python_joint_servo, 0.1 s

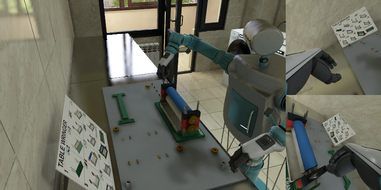R joints 128 73 -93 119 96 -69 19, 476 -271 205, 4 0 -100, 86 51 4, 9, tips 16 34 124, 21 58 125, 4 58 125. L joints 125 95 -91 131 78 -70 55, 451 370 184, 18 -21 -96, -97 -21 -13, 29, tips 15 -25 125, 21 -69 125, 4 -69 125. Torso joints 239. Base. Camera 851 747 713, -20 -84 -50, -97 25 -2
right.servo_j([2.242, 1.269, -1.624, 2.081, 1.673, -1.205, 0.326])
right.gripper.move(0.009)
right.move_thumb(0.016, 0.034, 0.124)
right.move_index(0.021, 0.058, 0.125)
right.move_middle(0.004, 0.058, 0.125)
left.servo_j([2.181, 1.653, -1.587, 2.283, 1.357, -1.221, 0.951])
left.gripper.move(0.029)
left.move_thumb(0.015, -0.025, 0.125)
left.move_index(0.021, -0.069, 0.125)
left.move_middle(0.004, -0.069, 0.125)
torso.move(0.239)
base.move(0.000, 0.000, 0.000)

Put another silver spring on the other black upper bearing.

right.servo_j([2.229, 1.276, -1.629, 2.091, 1.660, -1.192, 0.329])
right.gripper.move(0.000)
right.move_thumb(0.015, 0.042, 0.121)
right.move_index(0.021, 0.053, 0.123)
right.move_middle(0.005, 0.054, 0.123)
